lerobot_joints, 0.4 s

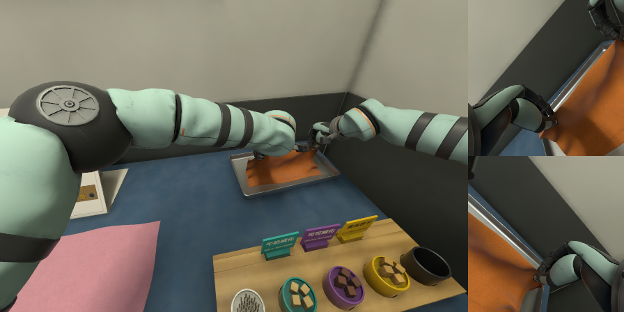R joints 111 66 -91 79 -115 45 -154, 752 -226 87, 20 4 -98, 96 21 21, 0, tips 16 30 105, 17 42 103, 4 41 101. L joints 134 23 -111 71 96 -75 118, 692 -42 87, 20 4 -98, -96 -20 -20, 0, tips 15 -30 105, 18 -43 103, 4 -41 101. Torso joints 102. Base. Camera 267 4 409, 79 6 -61, 6 -100 -2
{"right_j1.pos": 111.2, "right_j2.pos": 65.8, "right_j3.pos": -90.6, "right_j4.pos": 79.2, "right_j5.pos": -115.5, "right_j6.pos": 45.4, "right_j7.pos": -153.5, "right_grip.pos": 0, "right_thumb_x.pos": 15.9, "right_thumb_y.pos": 29.9, "right_thumb_z.pos": 105.5, "right_index_x.pos": 17.3, "right_index_y.pos": 42.3, "right_index_z.pos": 102.8, "right_middle_x.pos": 4.0, "right_middle_y.pos": 41.2, "right_middle_z.pos": 101.3, "left_j1.pos": 134.4, "left_j2.pos": 23.1, "left_j3.pos": -111.2, "left_j4.pos": 70.9, "left_j5.pos": 95.6, "left_j6.pos": -75.0, "left_j7.pos": 118.1, "left_grip.pos": 0, "left_thumb_x.pos": 14.7, "left_thumb_y.pos": -30.4, "left_thumb_z.pos": 104.9, "left_index_x.pos": 17.7, "left_index_y.pos": -42.6, "left_index_z.pos": 103.3, "left_middle_x.pos": 4.3, "left_middle_y.pos": -41.4, "left_middle_z.pos": 101.3, "t1.pos": 102.5, "forward.pos": 0.0, "left.pos": 0.0, "turn_left.pos": 0.0}

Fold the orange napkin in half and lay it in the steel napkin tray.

{"right_j1.pos": 116.5, "right_j2.pos": 74.1, "right_j3.pos": -92.3, "right_j4.pos": 89.7, "right_j5.pos": -115.0, "right_j6.pos": 49.4, "right_j7.pos": -152.7, "right_grip.pos": 0, "right_thumb_x.pos": 16.8, "right_thumb_y.pos": 37.2, "right_thumb_z.pos": 103.4, "right_index_x.pos": 17.3, "right_index_y.pos": 40.7, "right_index_z.pos": 102.4, "right_middle_x.pos": 4.0, "right_middle_y.pos": 40.7, "right_middle_z.pos": 101.4, "left_j1.pos": 140.5, "left_j2.pos": 24.7, "left_j3.pos": -109.7, "left_j4.pos": 77.8, "left_j5.pos": 101.3, "left_j6.pos": -80.4, "left_j7.pos": 122.4, "left_grip.pos": 0, "left_thumb_x.pos": 15.8, "left_thumb_y.pos": -37.4, "left_thumb_z.pos": 102.8, "left_index_x.pos": 17.4, "left_index_y.pos": -39.7, "left_index_z.pos": 102.1, "left_middle_x.pos": 3.8, "left_middle_y.pos": -40.9, "left_middle_z.pos": 100.9, "t1.pos": 103.4, "forward.pos": 0.1, "left.pos": -0.1, "turn_left.pos": 0.0}
